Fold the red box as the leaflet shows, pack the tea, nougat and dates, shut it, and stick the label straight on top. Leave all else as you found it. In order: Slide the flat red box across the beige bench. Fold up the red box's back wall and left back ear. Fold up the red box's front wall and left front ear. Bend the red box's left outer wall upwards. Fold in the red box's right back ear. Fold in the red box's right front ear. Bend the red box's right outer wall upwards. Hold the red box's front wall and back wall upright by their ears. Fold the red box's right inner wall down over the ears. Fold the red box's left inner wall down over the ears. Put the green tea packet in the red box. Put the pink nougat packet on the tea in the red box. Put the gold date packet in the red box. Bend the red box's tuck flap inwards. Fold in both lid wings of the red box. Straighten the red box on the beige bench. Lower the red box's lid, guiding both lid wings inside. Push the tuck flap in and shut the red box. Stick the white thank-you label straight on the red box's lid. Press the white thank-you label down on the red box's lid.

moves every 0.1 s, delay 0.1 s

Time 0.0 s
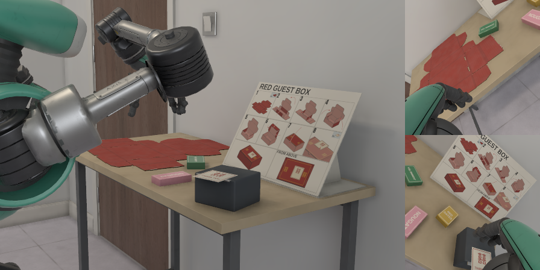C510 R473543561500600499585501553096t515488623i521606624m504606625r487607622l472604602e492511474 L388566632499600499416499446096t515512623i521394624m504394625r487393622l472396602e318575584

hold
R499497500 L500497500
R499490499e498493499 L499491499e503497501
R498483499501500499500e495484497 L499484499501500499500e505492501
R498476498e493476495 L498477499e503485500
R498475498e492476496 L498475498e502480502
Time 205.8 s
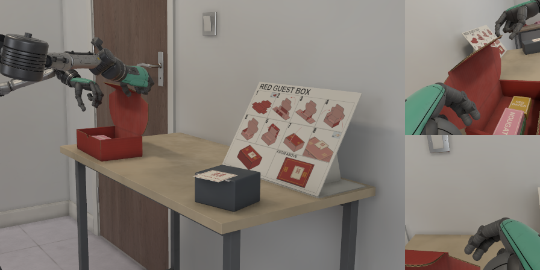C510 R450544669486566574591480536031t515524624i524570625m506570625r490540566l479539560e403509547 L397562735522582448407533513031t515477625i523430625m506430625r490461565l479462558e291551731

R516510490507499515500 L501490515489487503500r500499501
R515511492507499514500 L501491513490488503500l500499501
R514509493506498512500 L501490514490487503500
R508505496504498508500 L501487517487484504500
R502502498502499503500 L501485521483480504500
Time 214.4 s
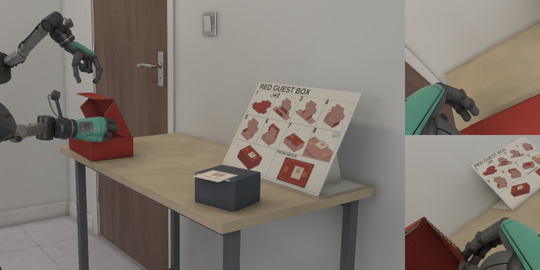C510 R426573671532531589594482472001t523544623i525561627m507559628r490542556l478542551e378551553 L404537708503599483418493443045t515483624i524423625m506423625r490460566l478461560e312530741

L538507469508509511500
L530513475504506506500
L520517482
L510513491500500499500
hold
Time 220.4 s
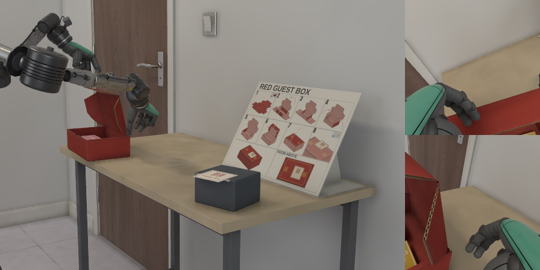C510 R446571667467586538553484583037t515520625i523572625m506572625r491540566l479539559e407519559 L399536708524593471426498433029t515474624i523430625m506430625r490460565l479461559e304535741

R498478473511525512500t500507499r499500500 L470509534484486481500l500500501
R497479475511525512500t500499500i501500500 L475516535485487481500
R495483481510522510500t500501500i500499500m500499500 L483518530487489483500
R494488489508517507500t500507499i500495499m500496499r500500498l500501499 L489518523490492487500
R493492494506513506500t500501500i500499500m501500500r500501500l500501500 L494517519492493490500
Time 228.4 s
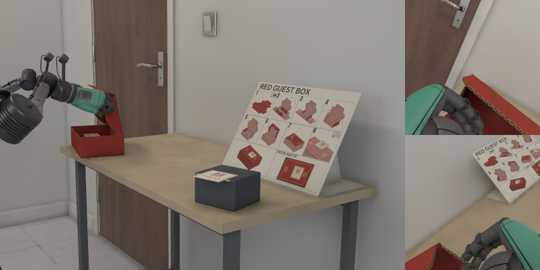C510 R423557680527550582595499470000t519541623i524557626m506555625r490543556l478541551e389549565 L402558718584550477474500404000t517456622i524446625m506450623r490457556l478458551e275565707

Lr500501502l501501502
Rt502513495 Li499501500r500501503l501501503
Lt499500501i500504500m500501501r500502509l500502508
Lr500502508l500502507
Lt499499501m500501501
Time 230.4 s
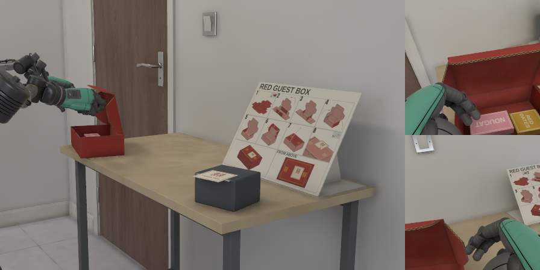C510 R411559667511564576594468514031t515524624i524570625m506570625r490541564l478539558e390531543 L381563721527590465411509456031t515477624i524430625m506430625r490460566l479461560e263527745

R485512495486478485500 L495503506515525509500
R484512495486478485500r500499501 L496504505515526506500
R484512496487478484500 L498505505514526504500
R486511498487478484500r500500501 L499506506513526501500
R490510501487478485500 L501506506513527498500
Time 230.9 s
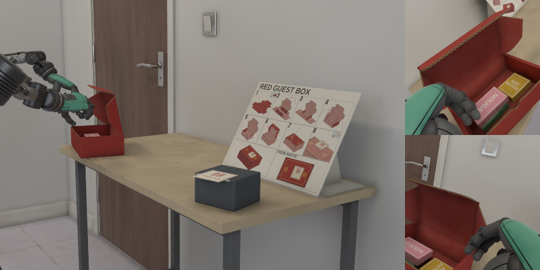C510 R403565664504578563570453553031t515524624i524570625m506570625r490540566l479539559e391523538 L379566724504598480400504498032t515477624i524430625m506430625r490460566l479461560e268525747

R493509505487478485500 L502507506512527495500
R497508508486478484500 L504508506510527492500
R500508511486478484500 L505509506509527490500
R503507514487478484500 L507509506508527488500
R506506517487478484500 L507509507507526487500
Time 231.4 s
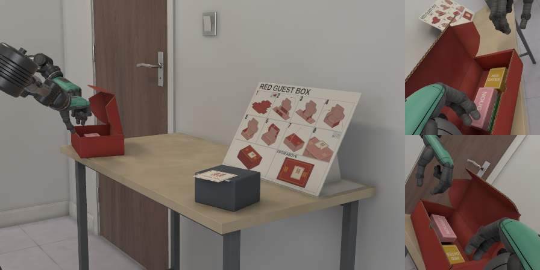C510 R401571668508590543523457587031t515524624i524570625m506570625r490540566l479539559e398518544 L381570728513599497416513552032t515477624i524430625m506430625r490460566l479461560e273528747

R508505519486478484500 L507510508506526487500
R508505520486478484500e528478536 L507510508506527487500
R509505520486478484500 L508509507506527487500
R508503515489483487500 L507507505505521490500
R504501507495491493500 L503503503503510495500
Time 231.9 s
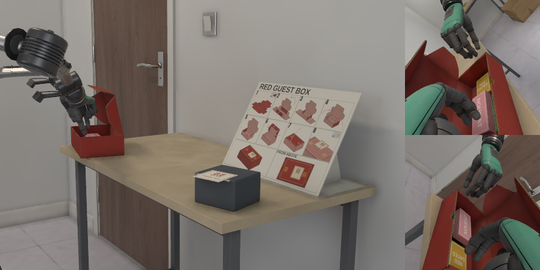C510 R405574677520594527481476595031t515524624i524570625m506570625r490540566l479539559e409510559 L385575731532595496449521584032t515477624i524430625m506430625r490460566l479461560e277533745

R500500501
L499499499
L500500499500500500500
L500500500
hold
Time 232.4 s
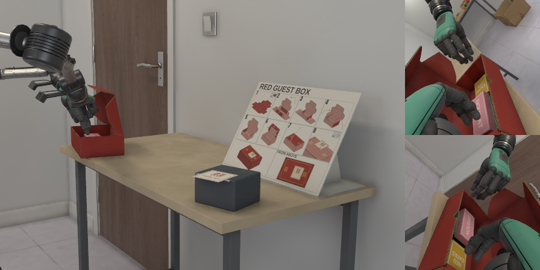C510 R406574678522594526476479595031t515524624i524570625m506570625r490540566l479539559e411507563 L386575731534594495454521586032t515477624i524430625m506430625r490460566l479461560e279535744

R501505500t500505500i500495500m500495500 L500505501t500495500i500505500m500504500
R503515499 L500513502
R503520499t500505500i500495500m500495500 L501518502t500495500i500505500m500504500
R502518500t500504500i500495500m500495500 L501517501t500496500i500505500m500504500
R500512501t500504500i500495500m500495500 L500512500t500496500i500505500m500504500
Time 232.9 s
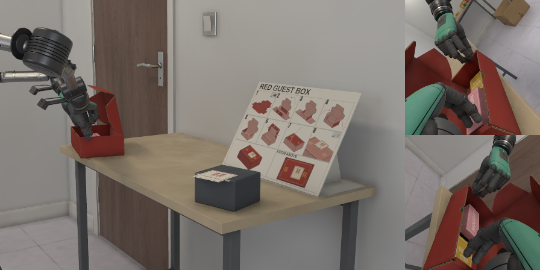C510 R407581678522594526476479595019t515530624i524564626m506563625r490540566l479539559e411511564 L386581732534594495454521586020t515471624i524437625m506435625r490460566l479461560e280537743

R500506500t500504500i500494500m500495500 L500507500t500496500i500505500m500504500
R500502500500500500500t500504500i500494500m500495500 L500503500t500496500i500505500m500504500
Rt500504500i500494500m500497500 Lt500496500i500505500m500504500
R500501500t500504500i500494500m500500499 Lt500496500i500506500m500505500
Rt499500500 Lt500496500i500501500m500499500
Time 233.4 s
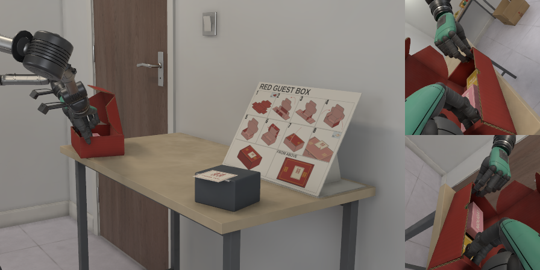C510 R407583678522594526476479595008t515535625i524556626m506559626r490540566l479539559e411512565 L386583732534594495454521586008t515465625i524443626m506440626r490460566l479461560e280537743

R504501497500499500500t500506498i499496498m500495498r500500499 L502501497500498500500t500498499i499503499m500501499
R512501492500496500500t501512496i498494497m500491497r500500497l500500497 L505501491500496500500t501491497i499505498m500504498r500500498l500500498
R518501490499495500500t502517494i497491496m500490496 L508500486500495500500t501486495i498509497m500508497r500500497l501500497
R518500490500495500500r500500497 L509499486500496500500t502484494i498509496m499509496
R515500492500496501500m499490496r500500497l501501498e506465511 L508499488500496500500t502487495i498508497m499506497r500500497l501499497
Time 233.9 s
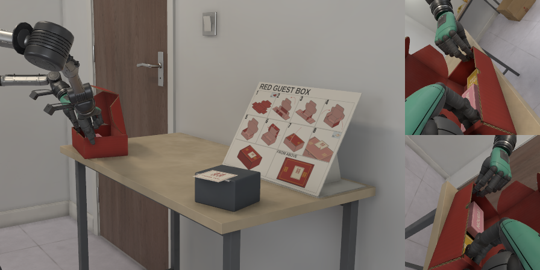C510 R412583675520594528470479593005t515537624i523555626m507558625r490540563l479539557e412504565 L389584728534594498449520584005t515464624i523445626m506442625r490460563l479461557e281538742

R516500493500497500500l501501498e502484503 L507499489500496499500t502489497i499506498m499504499r500500497
R519500492499497499500r500500497l501501498e495515488 L508499488500496499500i499505498r500500497l500500498
R522500488499494500500l500500498e490533479 L510500483500494500500m500505498r500500497l500500498
R526500484500492501500r500501497l500500498 L513499479500493500500t502487495i499507497l500500498
R525500485501492501500 L513499480499493500500t502489497i499506498r500499497l500499498
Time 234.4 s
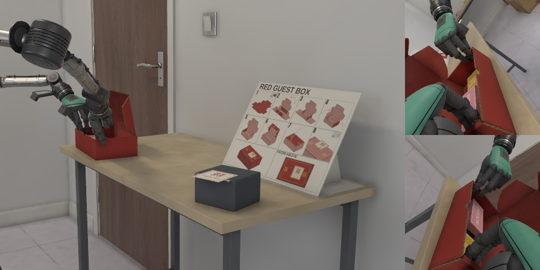C510 R422583671519594528463480591005t515537624i523555626m507558625r490540559l479540554e411506562 L393584721534594501442520579006t515463624i524444626m506441625r491460559l479460554e282540741

R521499489501494500500r500501498l500501498 L511498484499494500500l500499498
R512499495 L506499491t501489496i498507497
L501499497500499499500t502487495i498508497m500507497r499499499l500499499
Rt503516494r500501499 Ll500499499
Lr499499499
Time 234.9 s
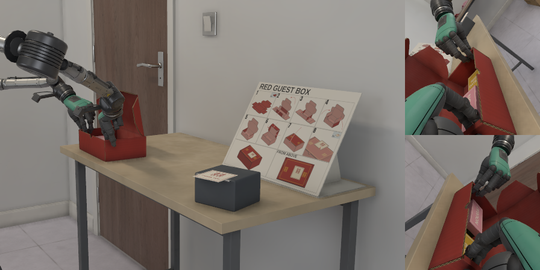C510 R429583667516594530457479588005t515537624i523555626m507558625r490541557l478541551e409511559 L397584716534594503437521575005t515463624i524444626m507441625r490458557l478459551e284542740

Lr500499499
Rr499501499
hold
R499500500
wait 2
R499499500t503515495m499491497 Lt502488496r500499500
Rt502507498i500496499m500496499 Lt501494498i499504499m500503499
R500498499t500500499i500501500m500500499 Lt500500499i500499500m500499500r500501500
R500496499t500499500m500501500 L499498500t500501500r500501500
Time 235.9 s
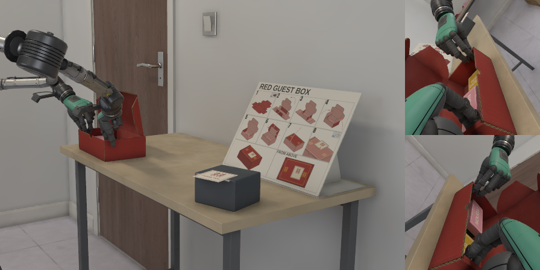C510 R428583667516594530457479588007t515535624i524556626m507558626r490543556l478541551e409511559 L397584716534594502437521575007t515464624i524444626m507441625r490457556l478458551e284542740

R500493499t500499500i499502500m500502500 L499494500t500501500i500498500m500498500
R500483499t500498500i500502500m500502500 L499483500t500502500i500498500m500498500
R500475499499501501500t500497500i500503500m500503500 L499475500500498501500t500503500i500497500m500497500
R501478497498510507500t500492500i500510500m500508500r500498503l500499503 L497479499497489503500t500509500i500490500m500492500r500502502l500501501
R502486494496520513500t500491500i500512499m500509499r500498506 L495487499494479505500t500509501i500489500m500492500r500501506l501502505
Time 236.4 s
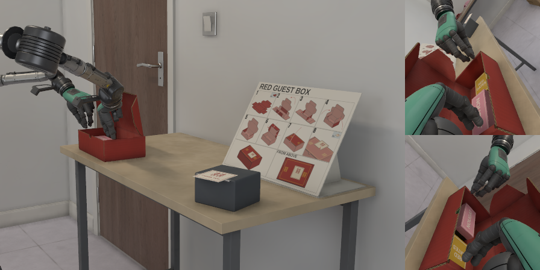C510 R429575666514595528463479590017t515531624i523561626m507564626r490542557l478541552e409507557 L396575716532595503432521570017t515469624i524438626m507435625r490459557l478459551e283539742

R503491492495525516500r500498506l501497504e499482494 L494492498492473506500r500500505l500501504
R503491492496525516500m500503500r500500502l501499504e499482495 L494492499492472506500r500500503l500501503
R503491493496526516500r500500502l501499504 L494492499492472506500m499500500r500500502l501502503
R502492492495526517500r500500502l500501503 L494492499493472506500r500500502
R503492492495526517500l500500502 L495492499493472506500r500500502l501501502
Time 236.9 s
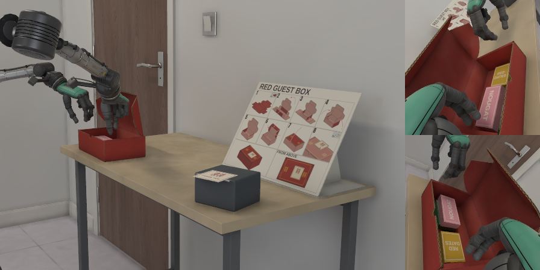C510 R429571662498598518508482598031t515524624i523570625m507570625r490540563l479539558e408500554 L393572716522598504406519530031t514476625i524430626m506430625r490459562l479461557e279540741

R503492492495526517500r500500502 L495493500492472505500r500500502l500500501
R503492492496525517500r500500502 L496492501491472504500r500500502
R503491492497525516500 L496492501490472503500r500500502l500499501
R504491492498526516500 L496491502489472502500
R505491492499527516500e496495493 L497490504488473500500l500499501
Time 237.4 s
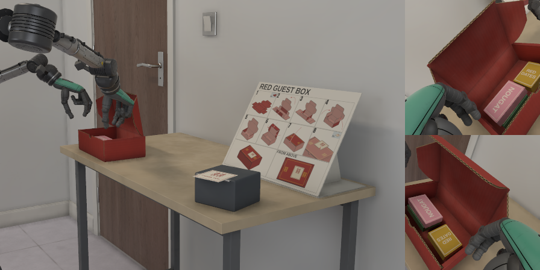C510 R430566657474595518559501581031t514524624i523570625m507570625r490540565l478539559e406496551 L390567716514599496405513471031t515476625i524430626m506430625r490459566l479461559e281547735

R507490493502527515500e495495492 L498489505488474497500e503509491
R508489494505526514500 L499490506487475495500
R509488495509526512500 L500490507486476492500
R511488496512526509500 L501489508486477489500
R512487499516525506500 L502488509487478486500
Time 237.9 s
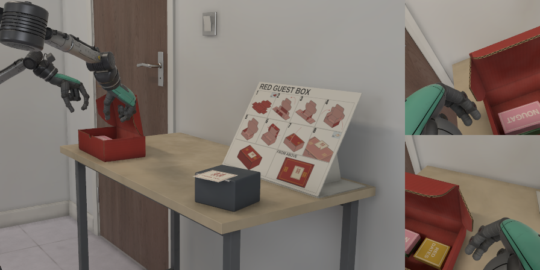C510 R434560655466585540586512550031t514524624i523570625m507570625r490540566l478539559e404496546 L390562718529594483427510433031t515476625i524430626m506430625r490459566l479461559e281552730

R514486501519523502500 L503488509487480483500
R515487503520522499500 L504489510487481482500
R515488504521522498500 L504490510487481481500
R514488505522522498500 L504490510487481481500e492515474
R513488505522520497500i500499501 L505490509488481481500
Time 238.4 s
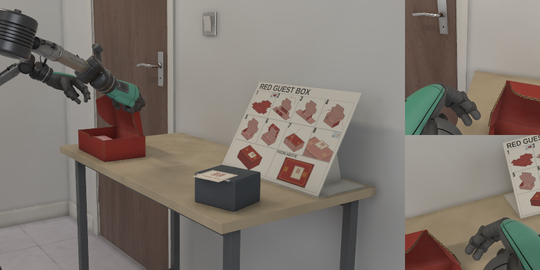C510 R443553658488564576599503513031t514524624i523570625m507570625r490540566l478539559e399500540 L393556723564574480460509409031t515476625i524430626m506430625r490459566l479461559e276560719

R509491503515513498500 L505490509488482481500
R503495502 L505491509488483482500
L503495505492489488500
hold
hold
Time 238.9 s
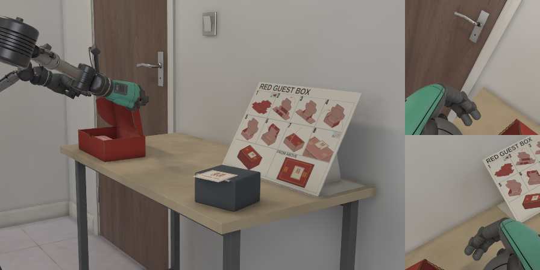C510 R446550659502550587600500498031t514524624i523569626m507570625r490540566l478539559e399504540 L397551727586550489487500401031t515476625i524430626m506430625r490459566l479461559e276567703

hold
hold
Re497507497 L500499500
Re496512498
Re496512498
Re496512498
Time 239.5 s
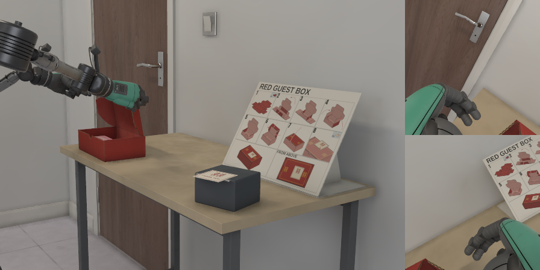C510 R446550659502550587600500498031t514524624i523569626m507570625r490540566l478539559e398506540 L397551727586550489487500401031t515476625i524430626m506430625r490459566l479461559e276567703

Re495513497
Re495513498
Re495513499
Re495514499
R500500500e494516499
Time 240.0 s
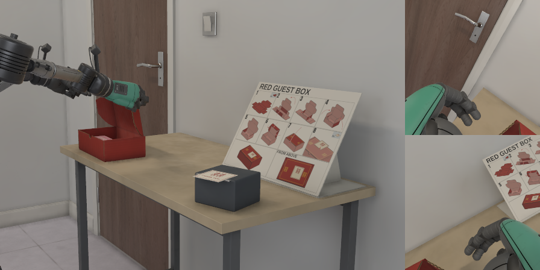C510 R446550660502550586600500498031t514524624i523569626m507570625r490540566l478539559e395513539 L397551727586550489487500401031t515476625i524430626m506430625r490459566l479461559e276567703

Re493518500
Re492519500
Re491521501
Re489524503
Re487527504
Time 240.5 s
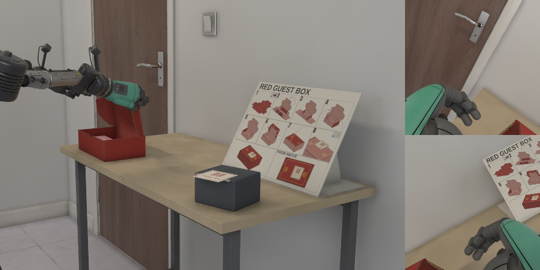C510 R446550660502550587600500498031t514524624i523569626m507570625r490540566l478539559e392523539 L397551727586550489487500401031t515476625i524430626m506430625r490459566l479461559e276567703

Re486529506
Re485532509
Re482534512
Re481533514
R500500500e487522510
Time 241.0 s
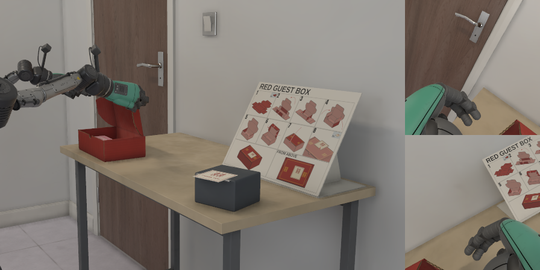C510 R446550660502550587600500498031t514524624i523569626m507570625r490540566l478539559e382542544 L397551727586550489487500401031t515476625i524430626m506430625r490459566l479461559e276567703

hold
hold
hold
hold
R497505510500501500500t501503501i500495500m500496500 L509506497t500494500i500505500m500504500
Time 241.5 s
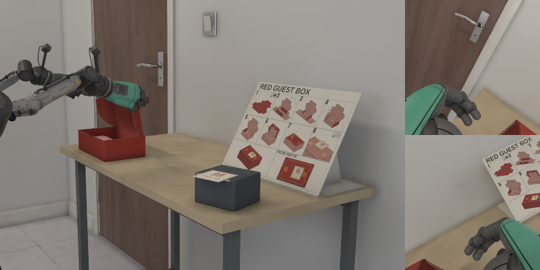C510 R446550659502550587600500498031t514524624i523569626m507570625r490540566l478539559e380544545 L397551727586550489487500401031t515476625i524430626m506430625r490459566l479461559e276567703

R496511520500502500500t501504501i500494500m500495500 L518511494t500493500i500506500m500505500
R497513523t500505500i500493500m500495500 L521513494t500494500i500506500m500505500e515502497
R500511519t500506500i500493500m500495500 L519511496t500494500i500507500m500505500
R500508515t500506500i500493500m500495500 L514508498t500494500i500506500m500505500
R500506511t500505500i500493500m500494500 L510506498t500494500i500507500m500505500
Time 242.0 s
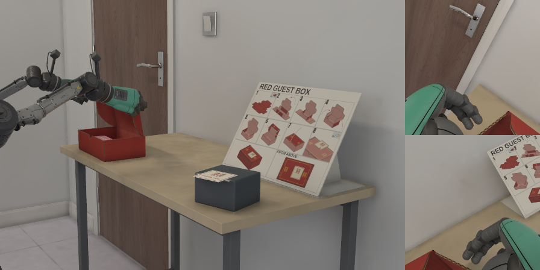C510 R445555669503550587600500496017t515530625i523560626m507563626r490540566l478539559e380551554 L405556725586550489487500401014t515467625i524439626m506437626r490459566l479461559e282568701

R500504507t500506500i500493500m500494500 L507504499t500494500i500507500m500505500
R500502504t500506500i500493500m500494500 L504502500t500494500i500507500m500505500
R500501502t500506500i500498499m500494500 L502501500t500497499i500501499m500505499
R499501502i500500499m500494500 L501501499t500499499m500505500
R497501502500503500500t500505498i500495498m500499499 L502501498500498500500m500505500
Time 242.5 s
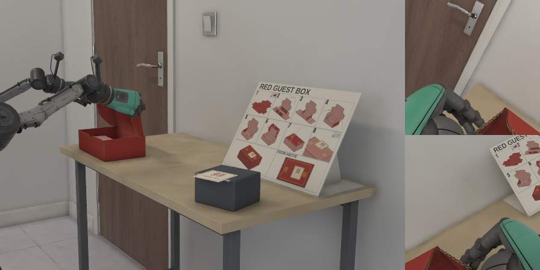C510 R445557671504550587600500496001t515536626i524553626m507553626r490540566l478539559e380553558 L408558725586550489487500401003t515462625i524443626m506446625r490459566l479461559e285568700

R495501503500507500500t501510496i499493498m499498498r500500499l501500499 L502501497500495500500t500493499i499506499m500500499
R492501504500511500500t501515494i498491497m499497497r500500497l501501497 L501501496500493500500t501487496i498508498m500500498r500500498l500500498e507502492
R490501505500513500500t501516494 L502500495500493500500t501482494i498510497m500503497r500500497e508501495
R490501506500515500500r500500497l501500497 L503500494500492500500i497511496m500505497l501500497e510500496
R490500508500516500500r500500497l501500498 L504500493499492500500t501486495i498511496r500500497e511500495
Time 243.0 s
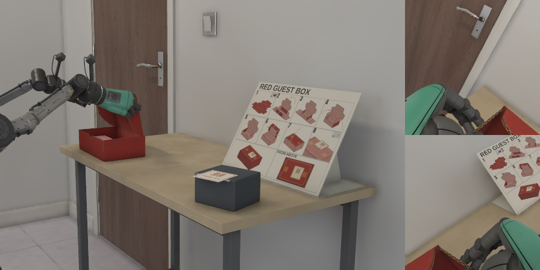C510 R443557672518550585598499479000t515538624i524552626m506552624r490540563l479540556e373560564 L408558724587550498498500400000t515460625i525443627m506446625r490459564l479461558e287569697

R489500509500516501500t501514495i497490496l500500498 L504500493499492500500r500500497l501499498e512500496
R490500510500516501500r500501497l500500498 L504500493500493500500l500500498e512500497
R491500510500515500500 L504500493500493500500m499505498r499500497l500500498e512499498
R492500510500513500500r500501497l500501498 L504500493500494501500e512498499
R494500510500509500500e497502519 L504500494500496501500t499486495r500499497l500499498e509498502
